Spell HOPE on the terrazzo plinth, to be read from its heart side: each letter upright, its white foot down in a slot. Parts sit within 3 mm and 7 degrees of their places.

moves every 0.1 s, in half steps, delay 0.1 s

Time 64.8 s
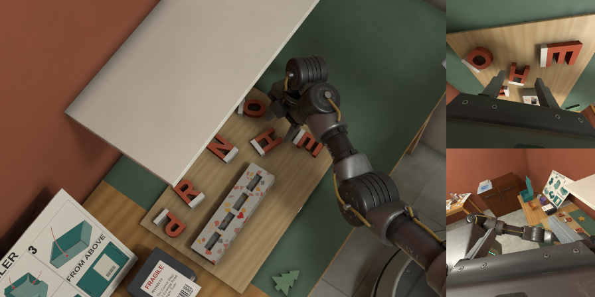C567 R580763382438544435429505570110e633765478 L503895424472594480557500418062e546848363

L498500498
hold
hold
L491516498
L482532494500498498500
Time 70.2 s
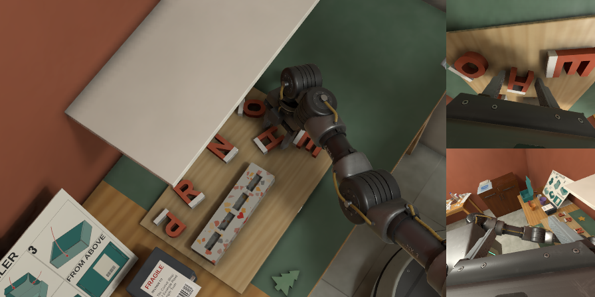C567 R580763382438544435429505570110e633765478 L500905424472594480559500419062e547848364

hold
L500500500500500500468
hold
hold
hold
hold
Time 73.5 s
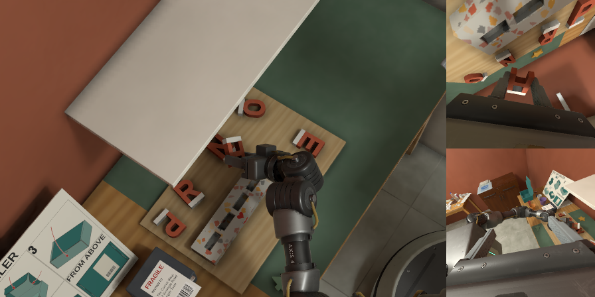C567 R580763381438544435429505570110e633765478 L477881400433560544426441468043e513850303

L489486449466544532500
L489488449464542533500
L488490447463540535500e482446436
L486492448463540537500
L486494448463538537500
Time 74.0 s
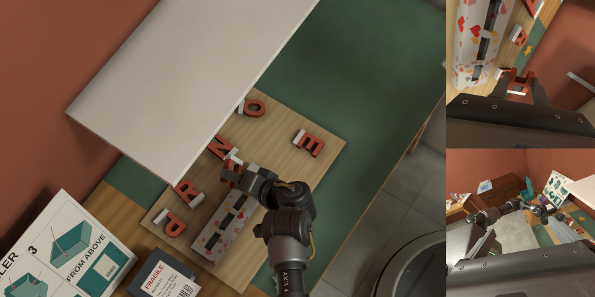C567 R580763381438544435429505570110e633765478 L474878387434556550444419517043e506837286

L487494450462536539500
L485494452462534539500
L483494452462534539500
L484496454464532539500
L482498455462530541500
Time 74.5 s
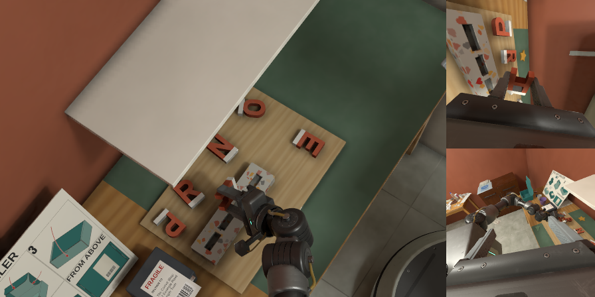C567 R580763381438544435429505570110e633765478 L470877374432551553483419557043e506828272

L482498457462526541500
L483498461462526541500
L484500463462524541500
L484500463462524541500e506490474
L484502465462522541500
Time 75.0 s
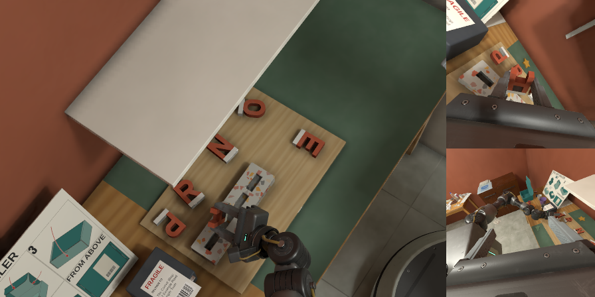C567 R580763381438544435429505570110e633765478 L465877364428544553524444579043e508825262

L485504469460522542500
L488508476460522540500
L490510482462520539500
L493510487467518534500
L496512493475514528500
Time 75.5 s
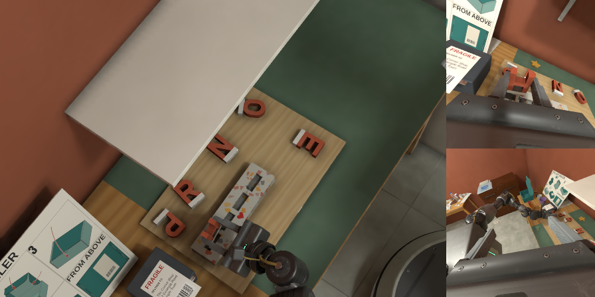C567 R580763381438544435429505570110e633765478 L462878357424537553552486584043e509825259

L500520498485508516500
L502528500
L500526500498500502500
L500518500
hold
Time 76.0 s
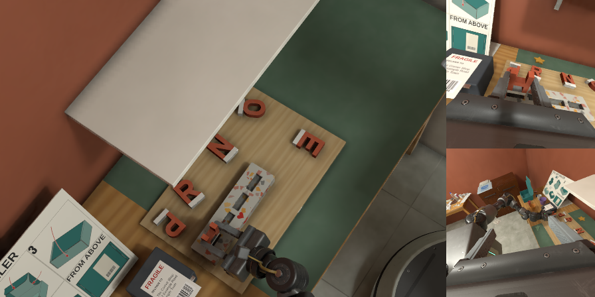C567 R580763381438544435429505570110e633765478 L462884356423534554557500582043e510829261

hold
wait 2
L500500500
L502504500
L502510502
L502512502
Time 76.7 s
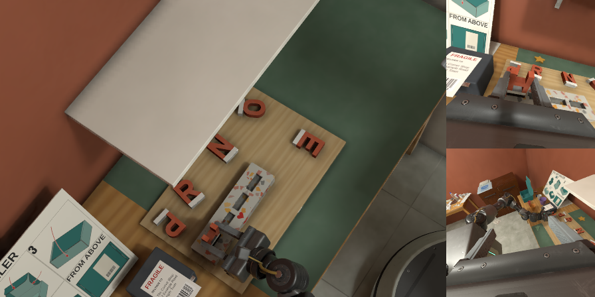C567 R580763381438544435429505570110e633765478 L462885356423534554557500582043e510830261

L500512500
L500512498e497498507
L500512500e497498507
L500510500
L502510500500500498500
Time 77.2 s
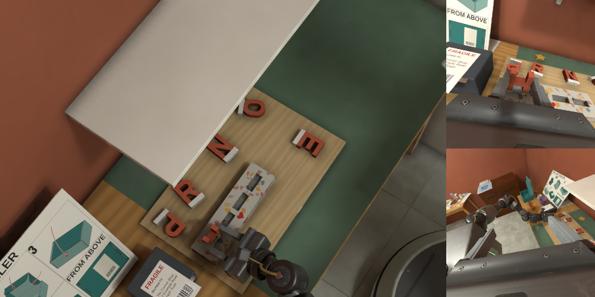C567 R580763381438544435429505570110e633765478 L462888356423534554557500582043e510831263

L502508500
hold
hold
hold
L500498500500500500510
L500498500500500500504
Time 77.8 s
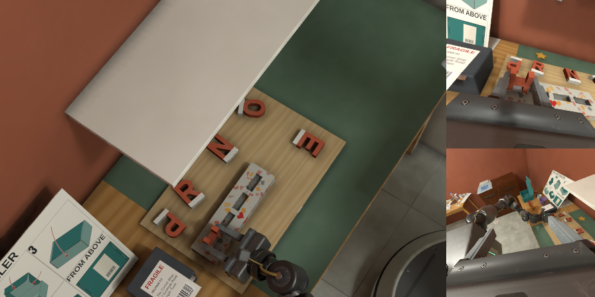C567 R580763381438544435429505570110e633765478 L462890356423534554557499582043e510832263

hold
hold
hold
hold
L507492494
L514482491
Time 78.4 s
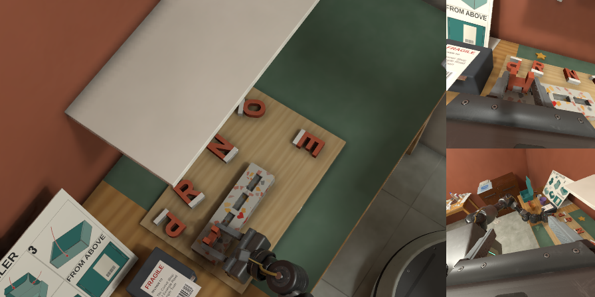C567 R580763381438544435429505570110e633765478 L462889356423534554557499582047e510832263

L523472485
L525466484500500500515
L527462500498502500500
L524460525498504498500
L522464563499504496500
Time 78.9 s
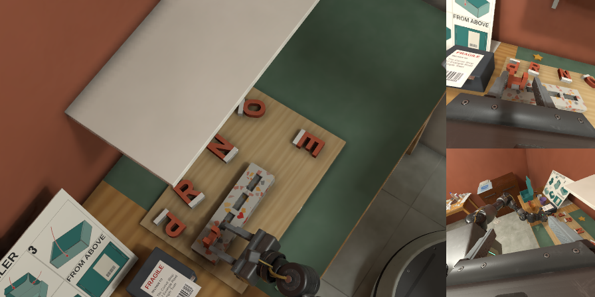C567 R580763381438544435429505570110e633765478 L468882355423535554558500582058e511829259

L520468590501504496500
L520480608501502496500e472502586
L520494616501500494500
L523504620502496491500
L524510618502492491500
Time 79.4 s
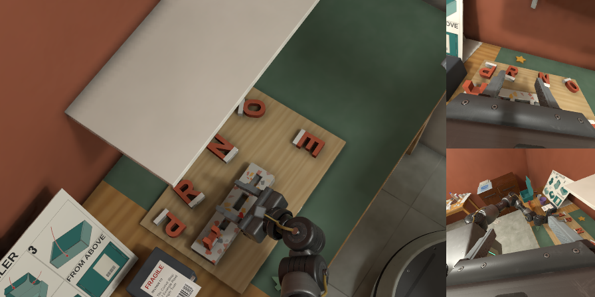C567 R580763381438544435429505570110e633765478 L473877379426538556559497581062e505829275

L528514615500486492500
L531514612498482492500
L535516611498478490500
L535520609495476489500
L535528609491474486500
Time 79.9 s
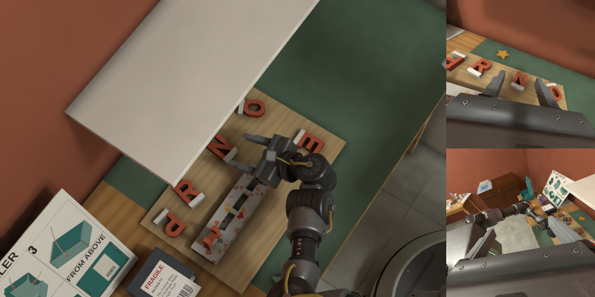C567 R580763381438544435429505570110e633765478 L480880408422544544546493588062e508840305

L534532605488472484500
L537540602487472480500
L536540597487474480500
L534538580487478480500
L531532565490482484500
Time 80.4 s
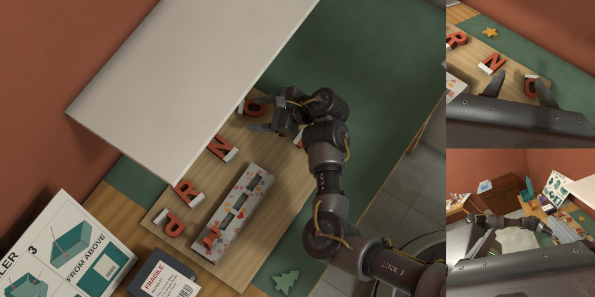C567 R580763382438544435429505570110e633765478 L488890434422560520523497597062e528851342

L522524544493488487500
L514514528496492491500
L507506513
hold
hold
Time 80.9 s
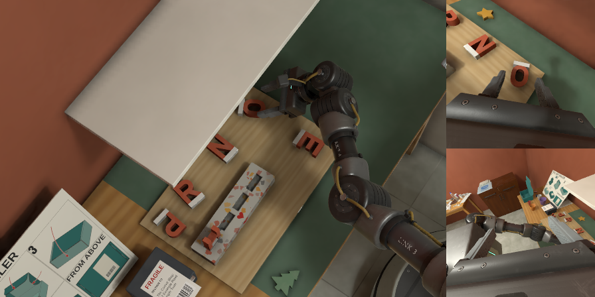C567 R580763382438544435429505570110e633765478 L493894443427567511515500599062e542847360

hold
hold
L490516502
L482532504
L479540505
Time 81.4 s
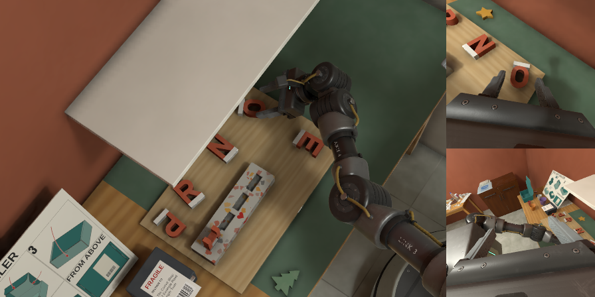C567 R580763381438544435429505570110e633765478 L492896443427567511515500599062e542847361

L480536504
L484528502
L490516500
L496508499
hold
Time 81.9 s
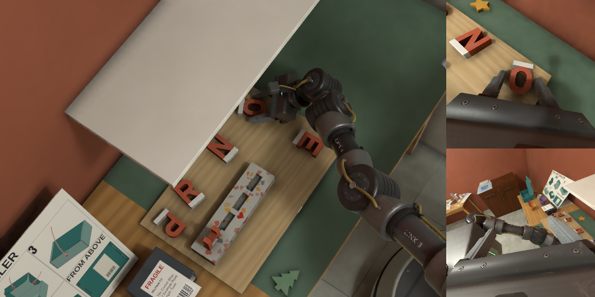C567 R580763382438544435429505570110e633765478 L488904444427567511515500599062e547845365

hold
L500500500500500500468
hold
hold
hold
hold
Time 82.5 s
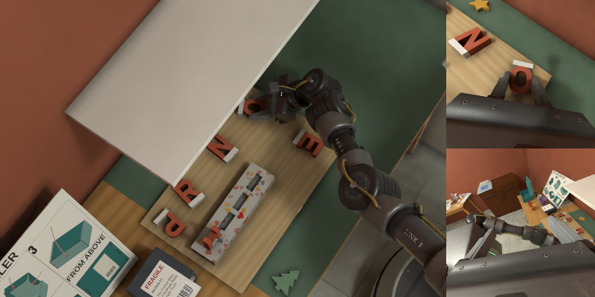C567 R580763381438544435429505570110e633765478 L488904444427567511515500599043e547845365

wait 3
L502492500
L504482499
L508470498
L510464498502498500500
L507466494513490493500
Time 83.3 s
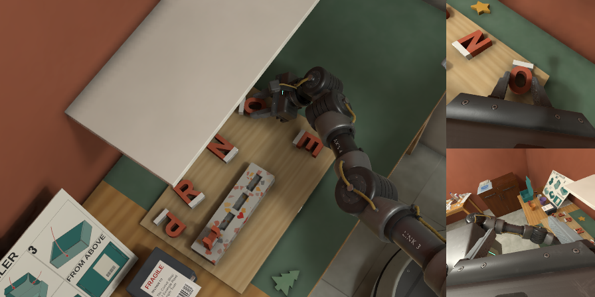C567 R580763382438544435429505570110e633765478 L489901444427567511515500599043e545846364

L504472489524480487500
L496474472532468479500
L493472461538460475500
L486472448539456475500
L485472440541456474500
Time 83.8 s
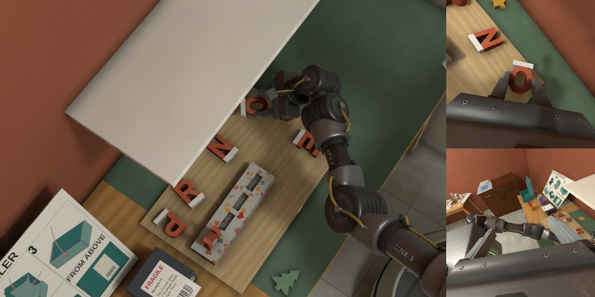C567 R580763382438544435429505570110e633765478 L489893439434574512494478597043e539851356

L481472434541456474500
L481474433539456475500
L483476432538454475500
L482478430538452475500
L483480432540452477500
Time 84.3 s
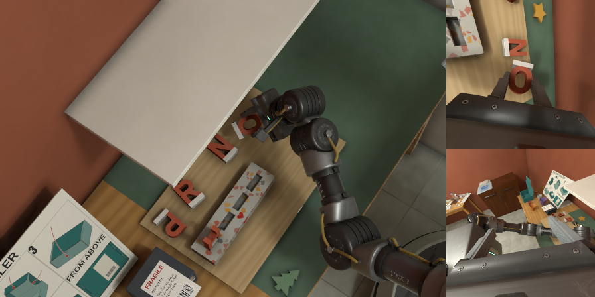C567 R580763381438544435429505570110e633765478 L485886423446582517451453573043e538862342

L483482432540452479500
L485484432538452479500
L485486432538452479500
L483490432539452481500
L483492432539452481500
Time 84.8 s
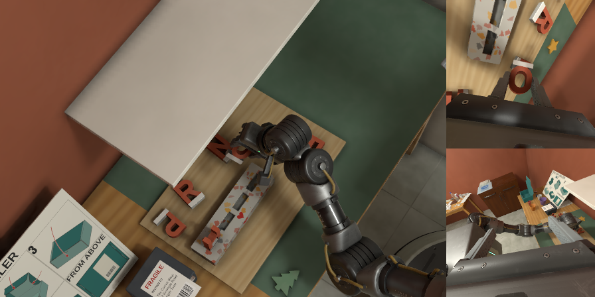C567 R580763381438544435429505570110e633765478 L481881405454585526419448527043e541871333

L482494430537450482500e513524466
L482496430537450484500e511522467
L482496428537450484500
L482498428537450484500
L482498428538448485500
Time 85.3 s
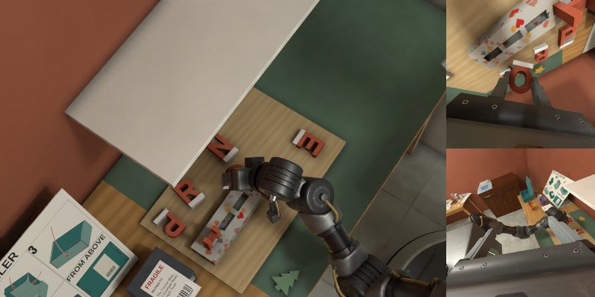C567 R580763381438544435429505570110e633765478 L476879387454581535412461473043e546878325

L481502433536448486500
L483508440536450486500
L487512450534452486500
L492516465530458487500
L496518480522468489500
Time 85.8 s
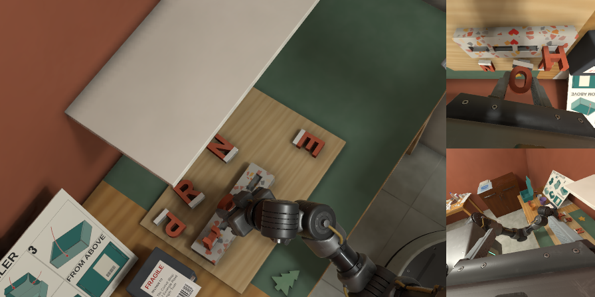C567 R580763381438544435429505570110e633765478 L472881370447575539431489428043e553883321

L498524492513480493500
L500530498
L500526500
L500518502
L500508500
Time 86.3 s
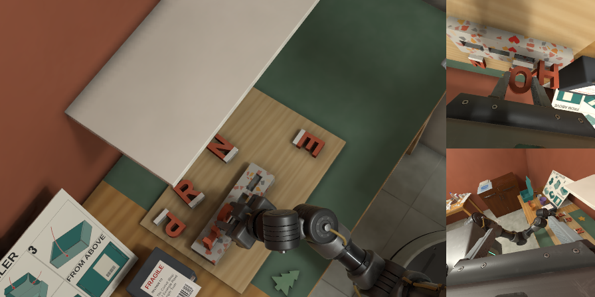C567 R580763381438544435429505570110e633765478 L471887368445574539443501418043e560885325

hold
hold
hold
L500502500
L500506500
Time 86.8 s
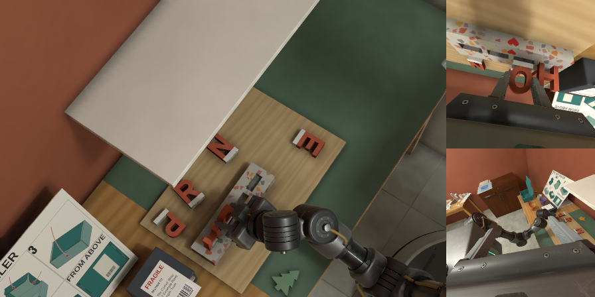C567 R580763381438544435429505570110e633765478 L471888368445574538443500418043e561885326

L500510500
L500512500
L500512498
L500510498
L500510500
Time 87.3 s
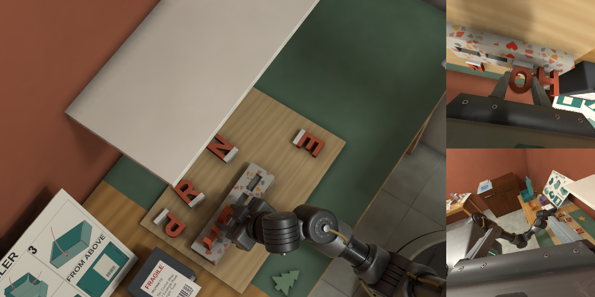C567 R580763381438544435429505570110e633765478 L471890368445574539443500418043e564885329

L500512500
L500510500
hold
L500500500
hold
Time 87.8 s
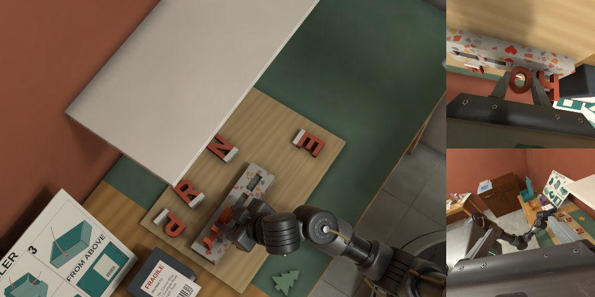C567 R580763381438544435429505570110e633765478 L471893368445574538443500418043e566885331

hold
L500500500500502500510
L500500500500502500505
L500500500500500500500
hold
hold
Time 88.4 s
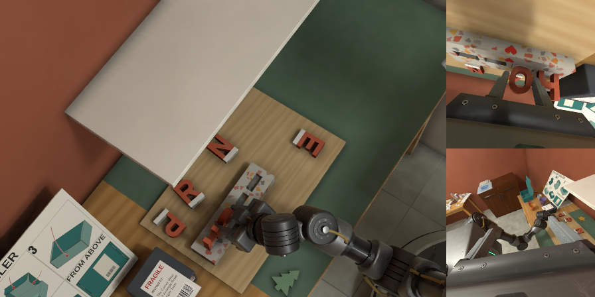C567 R580763381438544435429505570110e633765478 L471893368445574539442500418048e566885332

hold
L507490494
L514482489
L521472483
L525468482500500500514
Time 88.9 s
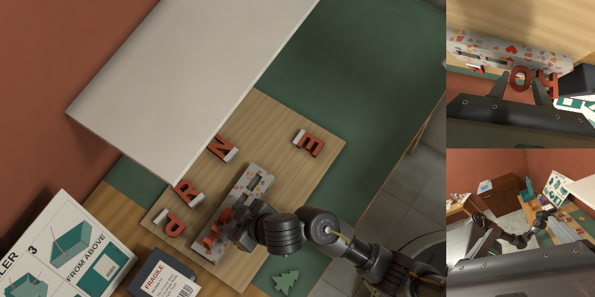C567 R580763382438544435429505570110e633765478 L472891367445574539443500418048e565886328

L513456487502504502500
L493448495504506501500e461488490
L459446509502506498500e440466524
L429454520496504493500e418448539
L404488521488502482500e411432551
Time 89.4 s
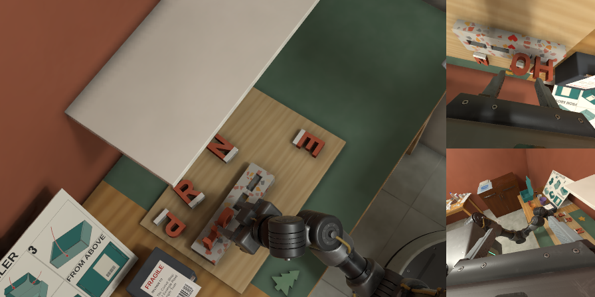C567 R580763381438544435429505570110e633765478 L472880365446573541440501420062e555885321

L397526517480502474500e408422549
L406560500475504469500
L421574485470508468500
L440568480473510469500
L453548484476510475500
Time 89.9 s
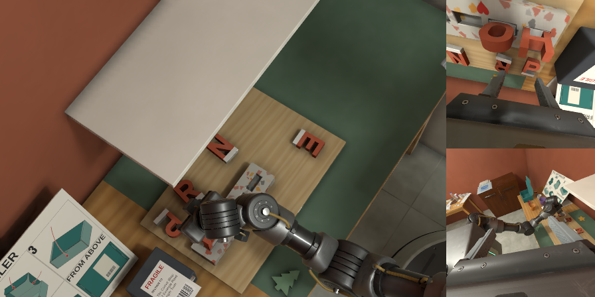C567 R580763382438544435429505570110e633765478 L449887367466589529437501422062e534866331

L467532489484508483500
L478520493490504490500
L489512496493502495500
hold
hold
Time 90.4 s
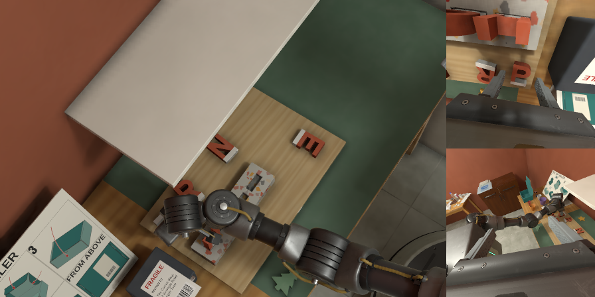C567 R580763381438544435429505570110e633765478 L441895364481597518433500426062e523852334

hold
L497516503
L493532506
L493540508
L493534506
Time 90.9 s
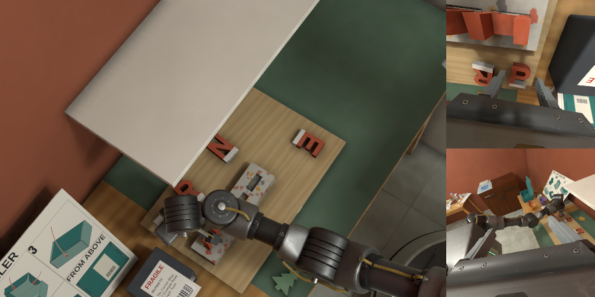C567 R580763381438544435429505570110e633765478 L440899365481597517433500426062e523851334

L495526505
L497518503
L498510502502498500500
hold
L500498500500500500500
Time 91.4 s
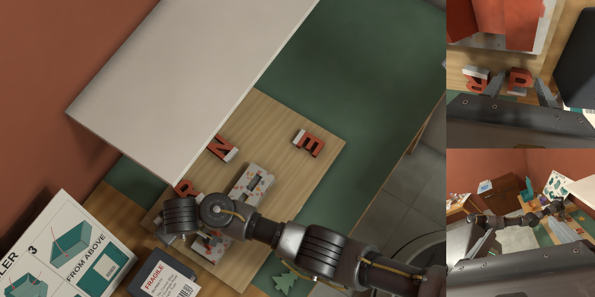C567 R580763381438544435429505570110e633765478 L439905366481597517433500425062e522850335

L502498500500500500468
L500500500500500500500
hold
hold
hold
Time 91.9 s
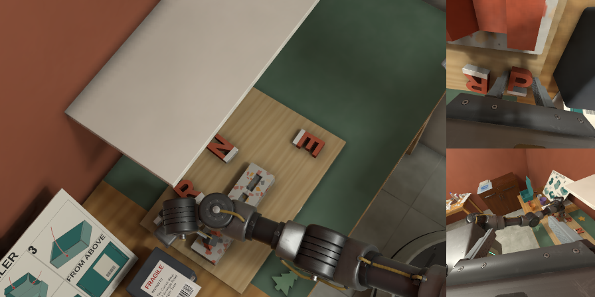C567 R580763381438544435429505570110e633765478 L439905366481597518434500425044e522850335

hold
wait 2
L503492497
L505482495
L505470495
L507464492498502502500
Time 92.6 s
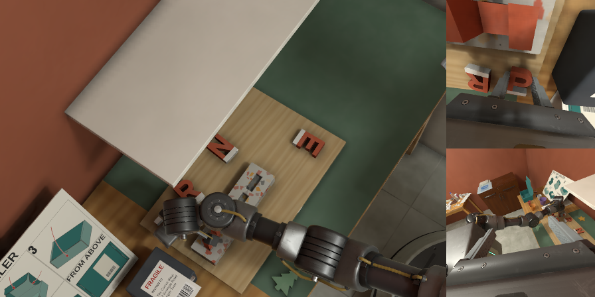C567 R580763381438544435429505570110e633765478 L439903366481597517434500425043e523851335

L505466493492512510500
L503472493484524518500
L504474499475536526500
L507472503471544533500
L512470508471546537500
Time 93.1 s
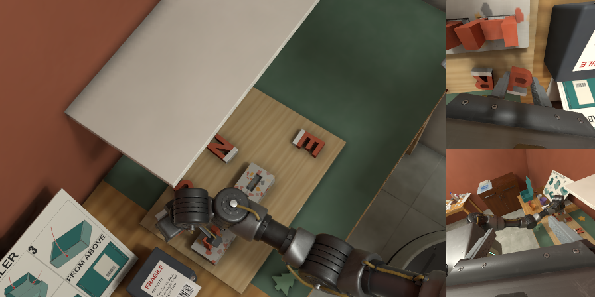C567 R580763381438544435429505570110e633765478 L440895364469595509422481440043e525857331

L513468511473548537500
L514468517473548537500
L515468519473548537500
L517466523474548539500
L517462521474550539500
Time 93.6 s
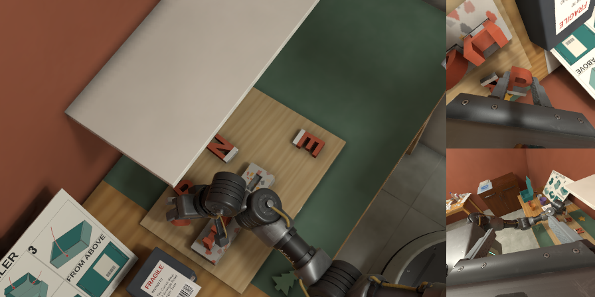C567 R580763381438544435429505570110e633765478 L444887368443582506419444485043e530867319

L517462521476548538500e503518450
L517462521476548538500
L521464522474546539500
L525466519474546541500
L530472516474546539500
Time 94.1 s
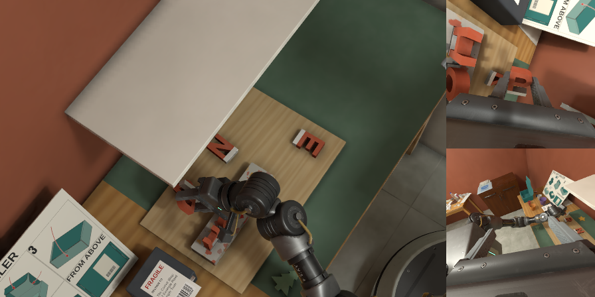C567 R580763382438544435429505570110e633765478 L449877374423561517446422531043e530871305

L536480515472546539500
L541484518469546538500e482482430
L545490517469546536500e484478438
L547494518467544536500e483474444
L548498514465542536500e481470451
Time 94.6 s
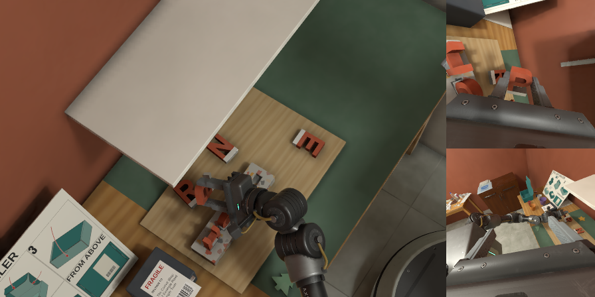C567 R580763381438544435429505570110e633765478 L459873378417541537492424565043e526867287

L552504511461540537500e483474461
L551506509459538538500
L551512507457534538500
L548516504455530539500
L541520499455526539500
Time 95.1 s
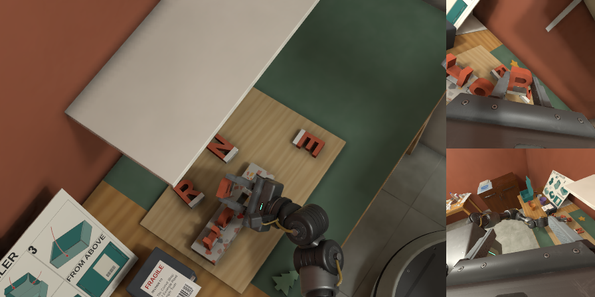C567 R580763381438544435429505570110e633765478 L472875381420530552537457582043e522861278

L532524497455522537500
L521522495460516533500
L512522497469512527500
L506526499483506516500
L502530500493502506500
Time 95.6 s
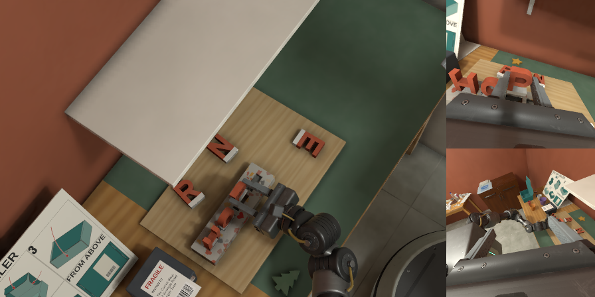C567 R580763381438544435429505570110e633765478 L478880380421526555557498582043e522861277

L500526500
L500518500
hold
hold
hold
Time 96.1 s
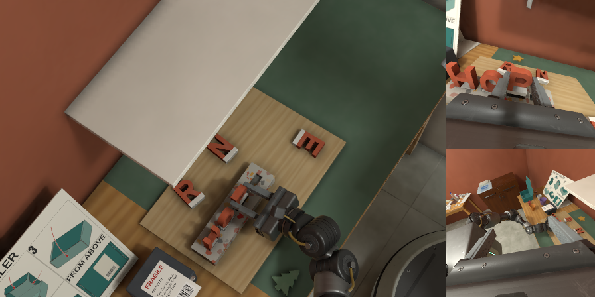C567 R580763381438544435429505570110e633765478 L478885380420526555557500582043e524863278

L500502500
L500506500
L502510502
L502512502
L502512500
L500512500
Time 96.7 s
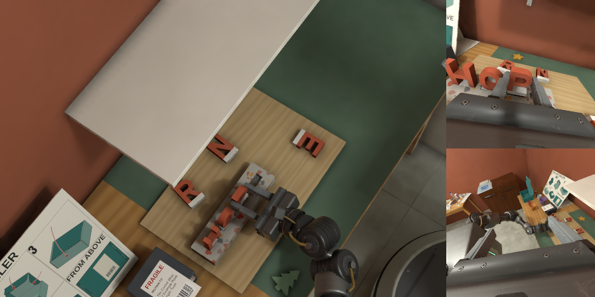C567 R580763381438544435429505570110e633765478 L479887380420526555557500582043e525864278

L500512500
L500512500
L502510500
hold
L500502500
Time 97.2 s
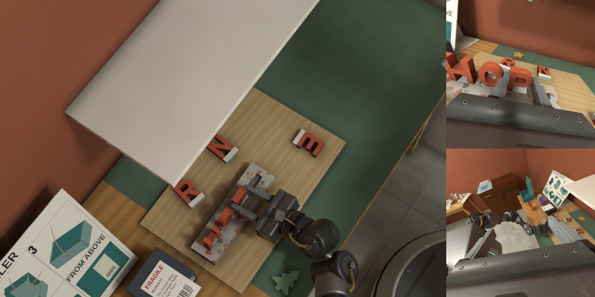C567 R580763381438544435429505570110e633765478 L479890380420526555557500582043e525865279

hold
hold
L500500500500500500510
L500500500500500500505
hold
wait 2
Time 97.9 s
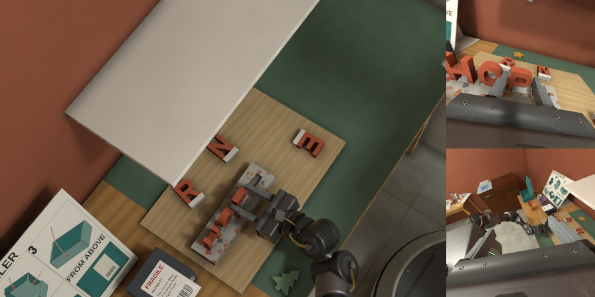C567 R580763381438544435429505570110e633765478 L479890380420526555557500582048e526865279

hold
L507492496
L514482491
L523474485
L529468483500502498514
L540468497499510494500
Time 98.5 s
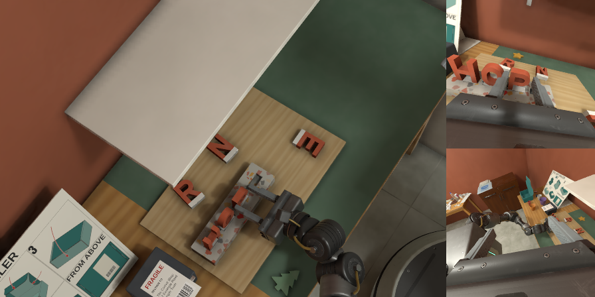C567 R580763381438544435429505570110e633765478 L482886378421526555557500582048e526865277

L549470520499520488500
L562476556500526484500
L564484584500526482500e469472534
L551496611496520480500e469482571
L531510620489510480500
